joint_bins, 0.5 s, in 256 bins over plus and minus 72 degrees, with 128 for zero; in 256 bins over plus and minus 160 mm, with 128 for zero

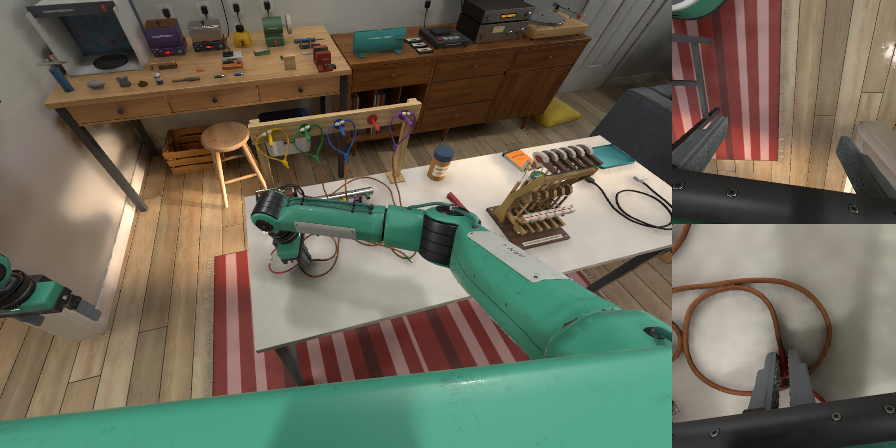R joints 59 2 -85 74 56 -102 -11, 539 35 14, -5 -30 -95, -99 14 1, 10. L joints -21 71 8 107 69 -83 14, 406 562 75, 0 0 -100, 0 100 0, 110. Torso joints 701. Base. Head -6 52. Camera 129 -4 691, 61 -6 -79, -10 -99 0

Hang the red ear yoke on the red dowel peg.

127 146 145 158 132 132 142 0 128 128 128 128 128 128 128 255 128 128 128 128 128 128
